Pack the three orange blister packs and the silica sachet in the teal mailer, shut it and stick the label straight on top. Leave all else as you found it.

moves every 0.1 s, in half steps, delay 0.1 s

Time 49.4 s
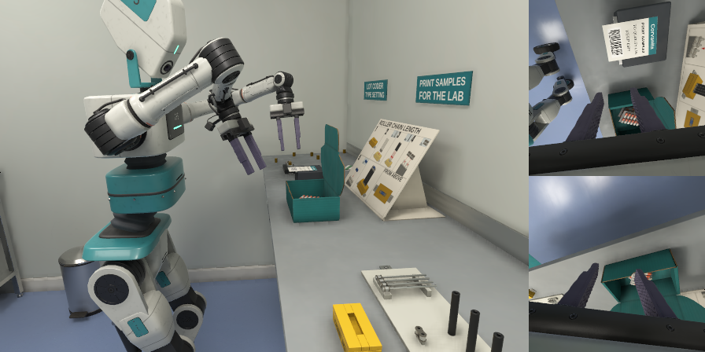C514 R495558507541588478547500588066e480478450 L525552563507597476600494504050e461505620

R510486488513506501472 L524498495500500500480
R521472471529512504500 L550494491
R535456452546518508500 L580492484
R547442443558524512500 L597490480
R561436442567530519500 L594492477502498499500
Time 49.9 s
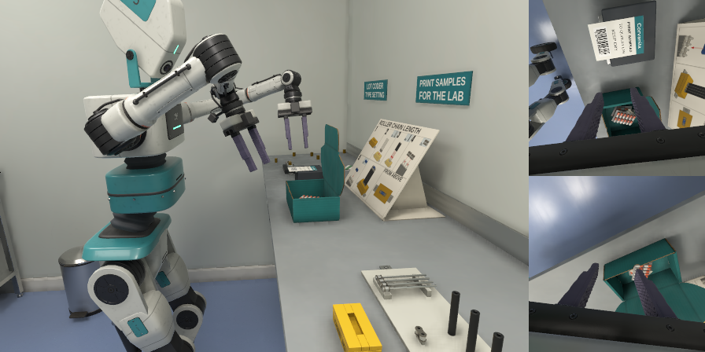C514 R499552501538592493555484582066e479479431 L535551561506597475600495503050e467504613

R576436447571532524500 L577496472
R592442456571532528500 L549506460
R603450467569532534500 L521512449e515496462
R610456475566530539500 L509514450
R612458479561526543500 L504512460
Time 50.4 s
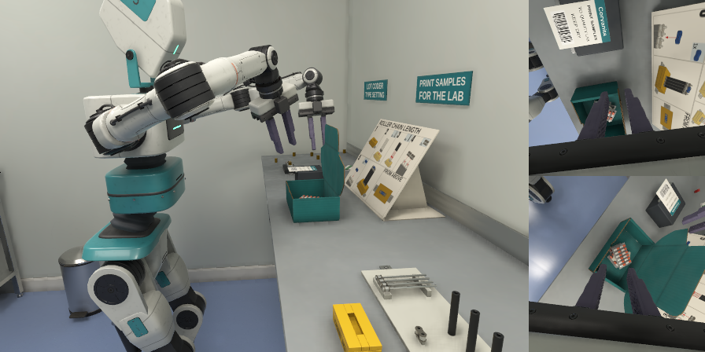C514 R521536488520587545582460541038e470496396 L552551551506597476600495504030e479502592

R602462480555520543500e530534527 L502508478
R590466483547516540500
R577472490540514536500 L500500500
R566480500534512532500
R548498520523508521500
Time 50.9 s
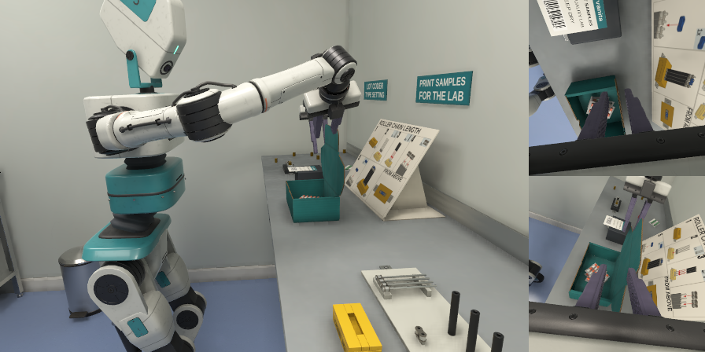C514 R547526483502559581598484510038e478506404 L552553546507597476600494504030e480503590

R524520546511504511500
R506536566
R502540572
R501538564
R500530549
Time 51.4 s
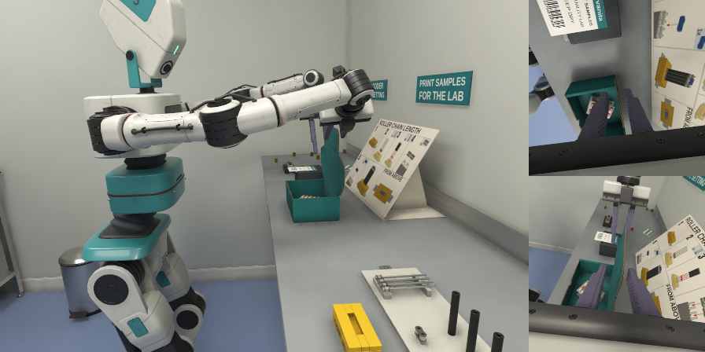C514 R554532497498550587600494505038e484513416 L552553546507597476600494504030e480503590

R499520530
R501508513
hold
hold
R500498500500500500494 L500500500500500500494
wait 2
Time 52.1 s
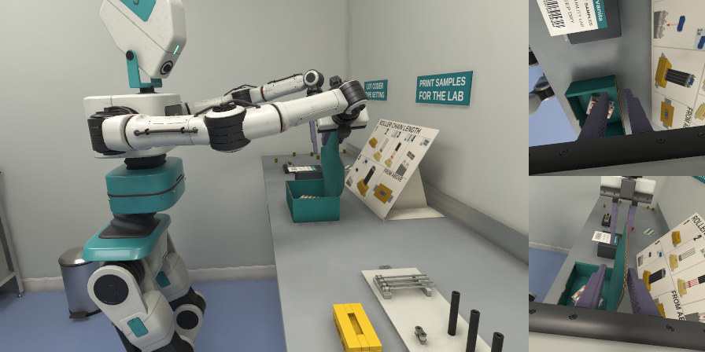C514 R553536503499550586600494505038e485514418 L552553546507597476600494504030e480503590

hold
R500500500500500500494
R500500500500500500494 L500500500500500500494
R500500500500500500494
R500500500500500500494 L500500500500500500494
